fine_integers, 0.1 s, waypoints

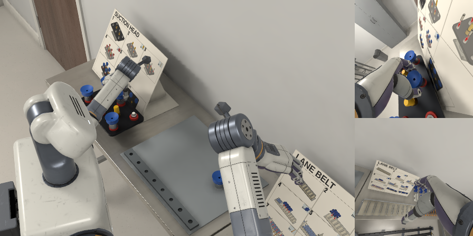R 500 -118 519, 0 0 -100, 100 0 0, 96, tips 15 -12 123, 21 106 124, 4 106 125, -13 107 122, -28 104 102. L 283 736 108, 2 0 -100, 46 -89 1, 49, tips 15 -15 124, 24 -78 125, 6 -79 125, -10 -41 62, -22 -39 58. Base. Camera 122 -775 1445, 18 69 -70, 96 -28 -3
49981,-11769,51873,22201,22210,-8,9600,1497,-1203,12307,2111,10563,12424,396,10632,12533,-1253,10667,12163,-2813,10435,10223,28317,73601,10792,30514,7350,242,4887,1543,-1479,12443,2386,-7835,12543,626,-7895,12514,-1006,-4128,6214,-2162,-3900,5795,0,0,0

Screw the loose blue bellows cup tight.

50026,-11746,51790,22205,22215,-5,9600,1492,-1200,12307,2113,10562,12425,393,10631,12533,-1256,10666,12164,-2815,10434,10224,28361,73570,10754,29743,10101,7,3887,1498,-2080,12446,2386,-7335,12543,627,-7537,12527,-1006,-4016,6595,-2145,-3921,5944,-1,3,0
